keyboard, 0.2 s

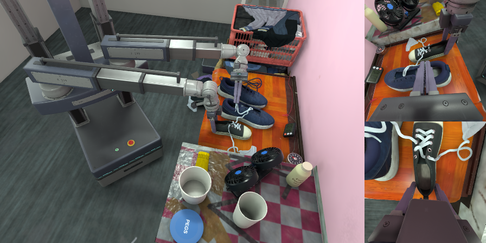R 157 880 642, 20 98 -5, -25 0 -97, 49. L 260 796 731, -11 63 -77, -95 17 27, 2. Camera 912, -1 80 61, 100 1 0

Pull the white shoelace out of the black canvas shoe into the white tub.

R> x8 L> a8 r1 w40 q9 l7 z3
